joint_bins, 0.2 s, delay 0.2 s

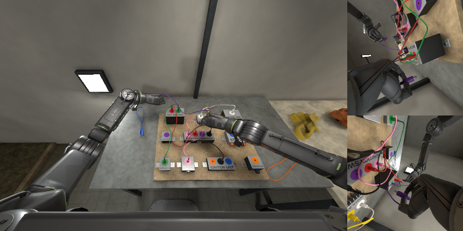R joints 28 70 -52 128 32 -17 -38, 489 -170 178, 88 6 -47, -4 100 4, 0, tips 15 31 90, 15 49 91, 5 38 52, -9 36 47, -18 36 42. L joints 44 23 -35 66 -81 56 41, 658 72 146, 78 -44 -45, 49 87 -1, 1, tips 15 -29 90, 16 -48 91, 6 -38 53, -9 -35 47, -18 -35 43. Torso joints 821. Base. Head 0 50. Camera 131 -1 621, 64 0 -77, 0 -100 0

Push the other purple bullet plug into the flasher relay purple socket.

121 122 128 119 120 135 127 0 128 126 129 128 129 129 128 128 128 128 128 128 128 128 128 128 128 128 128 128 128 128 0 128 128 128 128 128 128 128 128 128 128 128 128 128 128 128 128 128 128 128 128 128
